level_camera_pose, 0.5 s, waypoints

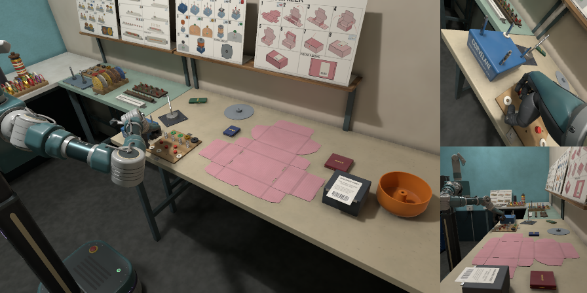R -384 801 1131, 1 100 1, 18 -1 98, 20, tips 16 22 107, 17 71 107, 6 44 74, -10 40 66, -21 39 60. Base. Camera 834, -6 60 80, 100 9 0
R404700533501600501518499598020t500500500i500500500m500500500r500500500l500500500 B500500500

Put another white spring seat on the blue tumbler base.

R405708533501600501518499598020
